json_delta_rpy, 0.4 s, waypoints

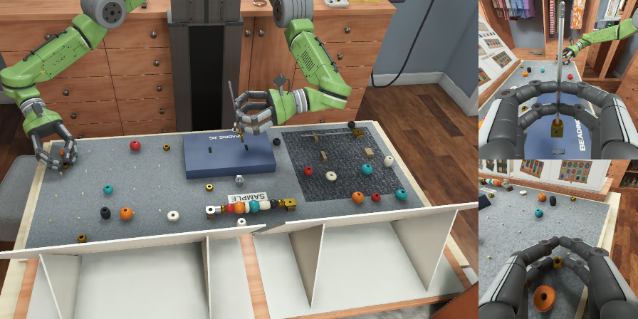R 512 -429 36, 77 44 -46, 50 -87 0, 0, tips 18 -5 146, 18 8 146, -18 14 146, -18 -16 146. L 521 12 159, 0 -97 -22, -100 0 1, 0, tips 18 8 130, 18 -8 130, -18 -8 130, -18 8 131. Base. Camera 1249 -132 757, -69 16 -71, 16 99 6

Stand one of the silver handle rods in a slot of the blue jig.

{"right": {"position": {"x": -0.4, "y": -0.2, "z": -2.2}, "rotation": {"roll": -0.5, "pitch": 0.4, "yaw": 0.1}, "thumb": {"thumb_x": 0.0, "thumb_y": 2.4, "thumb_z": -1.9}, "index": {"index_x": 0.0, "index_y": -4.1, "index_z": -1.7}, "middle": {"middle_x": 0.0, "middle_y": -4.2, "middle_z": -1.8}, "ring": {"ring_x": 0.0, "ring_y": 5.6, "ring_z": -1.4}}, "left": {"position": {"x": -3.9, "y": -60.6, "z": -4.9}, "rotation": {"roll": -12.1, "pitch": 0.1, "yaw": -0.1}, "thumb": {"thumb_x": 0.0, "thumb_y": -3.0, "thumb_z": -1.0}, "index": {"index_x": 0.0, "index_y": 8.1, "index_z": -5.0}, "middle": {"middle_x": 0.0, "middle_y": 8.1, "middle_z": -5.0}, "ring": {"ring_x": 0.0, "ring_y": -9.0, "ring_z": -6.0}}, "base": {"forward": 0.6, "left": -0.5, "turn_left": 0.0}}
